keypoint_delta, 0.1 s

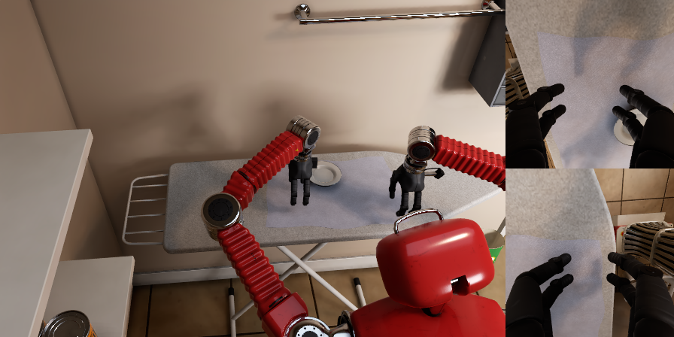R 438 1003 893, -1 100 0, 5 0 -100, 54, tips 18 -35 147, 18 35 147, -18 35 147, -18 -35 147. L 130 1002 948, 0 100 1, 1 -1 100, 82, tips 19 52 146, 18 -46 147, -18 -46 147, -18 45 146. Camera 1944, -1 69 72, 100 1 0

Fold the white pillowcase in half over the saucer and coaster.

R496513500500501505500501496t500500500i500500500m500500500r500500500 L468507463498500482503498514t500492500i500508500m500508500r500491500
